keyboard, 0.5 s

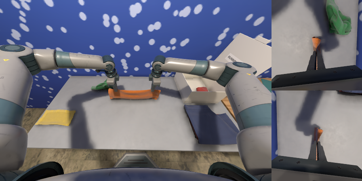R 136 549 488, 0 100 9, -1 9 -100, 5. L -161 550 489, 0 100 9, 1 -9 100, 5. Base. Head 0 49. Camera 689, 0 75 66, 100 0 0

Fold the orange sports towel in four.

R> f22 s43 i8 x5 L> a1 f21 s44 i8 x5
